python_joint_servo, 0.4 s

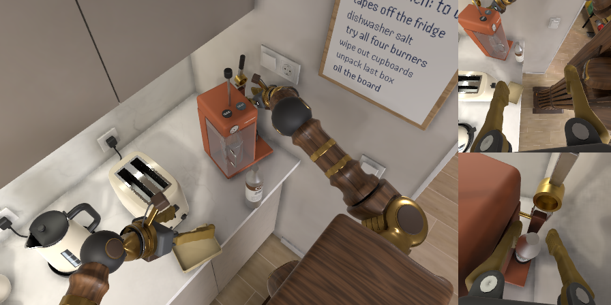R joints 111 3 -42 82 134 -44 64, 658 -488 1171, 82 -9 -56, -11 -99 -1, 45. L joints 144 46 55 117 -16 -46 145, 372 56 1403, -6 -77 -64, -94 -16 29, 100. Torso joints 613. Camera 84 209 2101, 40 -41 -82, -74 -67 -4
right.servo_j([1.942, 0.049, -0.725, 1.431, 2.347, -0.766, 1.119])
right.gripper.move(0.045)
left.servo_j([2.506, 0.800, 0.964, 2.038, -0.274, -0.802, 2.535])
left.gripper.move(0.100)
torso.move(0.613)

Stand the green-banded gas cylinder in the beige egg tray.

right.servo_j([1.869, 0.078, -0.699, 1.347, 2.360, -0.740, 1.113])
left.servo_j([2.505, 0.800, 0.963, 2.038, -0.275, -0.802, 2.534])
